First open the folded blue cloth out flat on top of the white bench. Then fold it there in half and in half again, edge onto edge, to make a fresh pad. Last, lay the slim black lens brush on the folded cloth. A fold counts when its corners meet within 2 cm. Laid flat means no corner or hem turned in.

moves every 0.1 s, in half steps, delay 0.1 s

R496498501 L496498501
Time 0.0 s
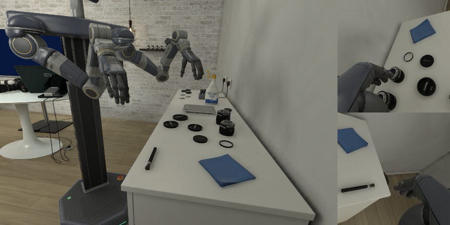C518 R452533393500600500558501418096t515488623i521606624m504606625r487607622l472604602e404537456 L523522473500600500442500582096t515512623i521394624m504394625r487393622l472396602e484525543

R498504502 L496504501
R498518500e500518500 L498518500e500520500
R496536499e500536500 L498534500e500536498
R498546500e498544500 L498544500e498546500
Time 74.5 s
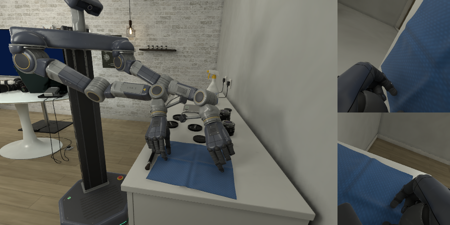C518 R496583381528595490470498404013t515527625i515567625m506543574r490540566l478539559e415537439 L541583367540591490522501598015t514475624i515433625m507456574r490460566l479460559e491533464

Rt500507499i500495500 Lt502495500i501505500
Ri500495500 Lt502495500i501505500
Rt499505500i500495500 Lt502495500i501506500
Rt499504500i500495500 Lt501495500i501506500
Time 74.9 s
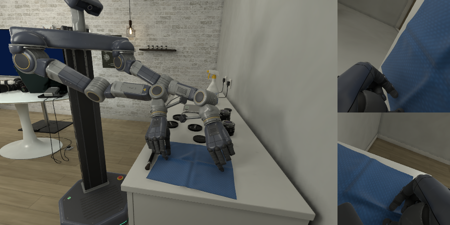C518 R496583381528595490470499405005t516532624i515561626m506543574r490540566l478539559e415537439 L541583367540591489522502597009t514471624i515438626m507456574r490460566l479460559e491533464

Rt499505500i501495500 Lt501495500i501507500
R494504499t499506500i501495500 Lt501495500i501508499
Rt499506500i501495500 Lt500495500i501509499
Rt499507499i501495499 Lt500495500i501509498
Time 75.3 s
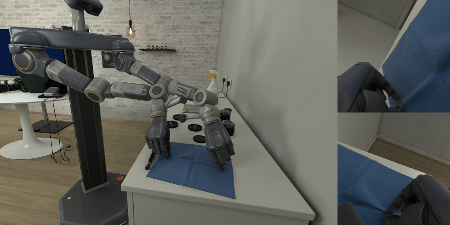C518 R496583381528595490470498405000t516535625i516556626m506543574r490540566l478539559e415537439 L541583367539591489522502597001t515465625i516443627m507456574r490460566l479460559e491534464

Rt499509499i501495499 Lt500495500
Rt499508499i501495499 Lt501494500i501505499
Rt499507499i500497499 Lt501493500
Rt499507499i500496499 Lt501492499
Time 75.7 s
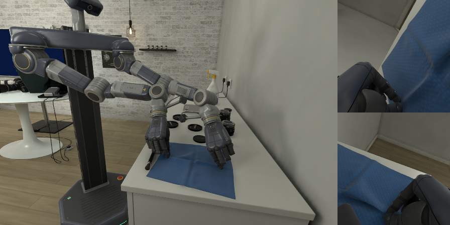C518 R496583381528595490470498405000t516540625i517551626m506543574r490540566l478539559e415537439 L541583367539591489522502597000t514461625i517449625m507456574r490460566l479460559e491534464

R496504499t499508497i500494498 Li500502500
Rt500517494i502486495m500500497r500500497l501501498 Lt502487495i502511496m500500499r500500499l500500499
Rt501527490i504477490 Lt503480492i503519492m500500497r500500497l500500497
Rt502528489i505476488m500500497r500500497l501501497 Lt504476489i505525488
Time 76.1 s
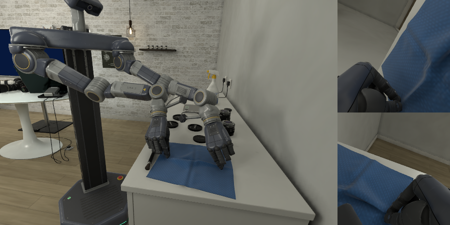C518 R496583381528595490470498405000t516541626i517551625m506543574r490540566l478539559e415537439 L541583367540591489522502597000t514459625i517449626m507456574r490460566l479460559e491533464

R494496499m500500497r500500497 L496494501m500500497r500500497
R494486501t502528489m500500497r500500497l500500498 L495482503i504523489m500500497r500500497l501499498
R496474501m500500497r500500497l500500498 L497472504m500500497l501499498
R496468501t503525491i504478490m500500497r500500497l500500498 L497470504m500500497r500500497l500499498
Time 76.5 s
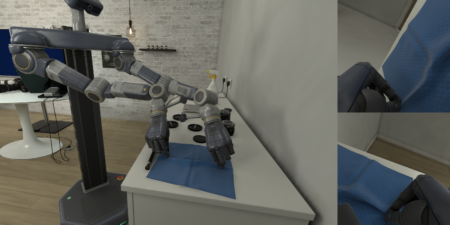C518 R496582380527596490470498405000t514542626i517551625m506544570r490540562l479540556e415537440 L541582367539591490522502597000t511458624i517451625m507456570r490460562l479460556e492533465

R495478503t503527489i505475488m500500497l500501498 L496476501m500500497r500500497l500500498
R496490501m500500497r500501497l500501498 L496488501m500500497l500500498
Rt501500499i500499500m500501498r500501499 Lt504498500i500498501m500500499r500499500l500500499
Rm500500502r500501502l500499502 Lm500500503r500499503l500501503
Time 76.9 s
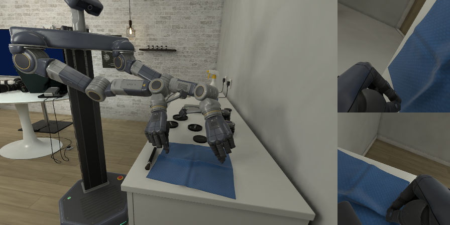C518 R495577381528596490470498405000t514544625i517552626m506544566r490540559l478541553e415536440 L541578367539591489522502597000t511458624i517451625m507456566r490460559l479459553e493532465

Rm500500505r500500505l501499504 Lt503496499i500501500m500500506r500500505l500501504
Rt501510496i501490497m500500502r500500502l501500502 Lt502494498i500505498m500500503r500500502l500500502
Rt501508497i501493498m500500498r499501498l500501498
Rt501506498i501496499m500500499r500500499l500500499 Lt502496498i501502499m499500500r499500500l501500500
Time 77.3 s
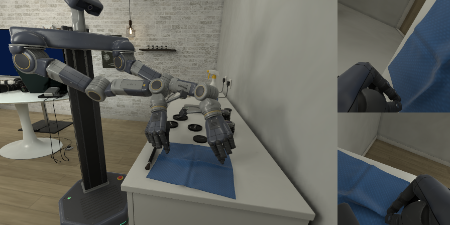C518 R496577380528596490470498405000t515541625i517551626m506544569r490541562l479540556e415536440 L541578367539591489522502597000t513459625i517449625m507456570r490459562l478460556e493532465

Rt501504499i501498500m500499502r500500501l500499501 Lt502497499i500498500m500500502r500500502l501501502
Rt501505498m500500504r500499503l501499503 Lt502497499m500500503r500500503
Ri500497499 Lm500500503r500500503l500500502
Ri500498499r500500502 Ll500500502
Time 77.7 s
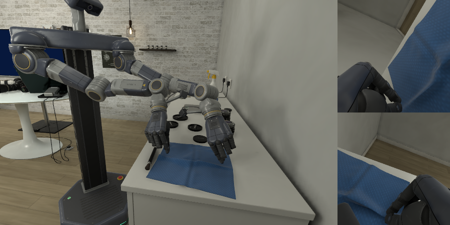C518 R496577380528596490470498405000t515540625i517551626m506543570r490541561l479540556e415536440 L541578367539591489522502597000t513461625i517450625m506456572r490459564l479461557e493532465

Rl500500501 Lm500500502
Rt500504499i500499500r500500501 Lm500500501
Rt500503499i500502500m500500502r500500501l500500501 Lt501497499
Rr500500502l500500501 Li500497501
Rt500505499i501500500
Rt501504499i500501500l500500501 Lt501496499i500499500
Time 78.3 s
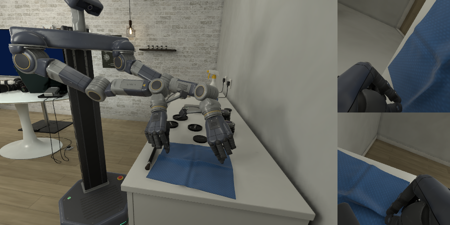C518 R496577380528596490470498405000t514539625i517550625m506544573r490541564l479540558e415536440 L541578367539591489522502597000t513461625i517449625m506456574r490459565l479461559e493532465

Lt502493498i501504498m500500498r500500499l500500499
Rt500503499m500500501 Lt502491498i501506498m500500497r500500497l500500497
Rt500503499i499502500 Lt501497499i500499500m500500497
Rt500503499 Li499497500m500500499r500500499l500500499
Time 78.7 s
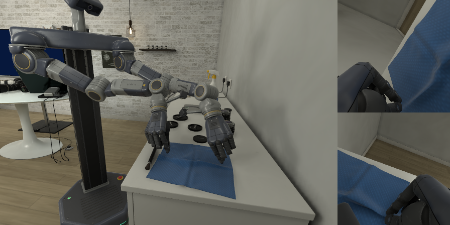C518 R496577380528596490470498405000t514539625i517550625m506544573r490541565l478540559e415536440 L541578367539591489522502597000t513460625i518451625m506456572r490459564l478461558e493532465

Rr500499501l500500501 Lt501498499i499497501m500500502r500500502l500500502
Li500498500
Lt502495499i501500500
Lt501492498i501505498m500500499r500500499l501500499
Lt501494499i500504499m500500497r500500497l501500497
